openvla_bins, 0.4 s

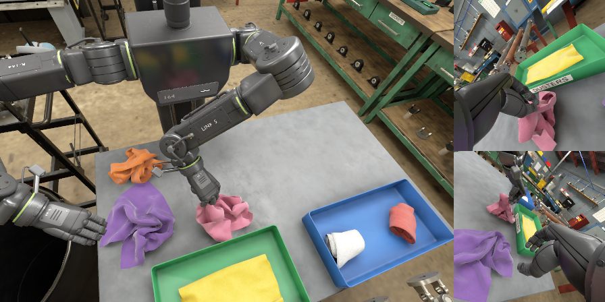R -316 178 526, 9 58 81, 98 10 -18, 32, tips 13 17 104, 17 62 105, 3 62 105, -11 62 102, -23 64 92. L -63 147 631, -1 61 79, -70 -57 44, 0, tips 11 -32 105, 21 -38 104, 2 -41 106, -11 -38 102, -23 -40 92. Base. Camera 1563, 8 -55 -83

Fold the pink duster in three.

134 125 128 128 133 122 102 128 128 128 128 128 128 128 128 128 128 128 128 128 128 128 142 113 105 115 150 152 2 128 128 128 128 128 128 128 128 128 128 128 128 128 128 128 128 128 128
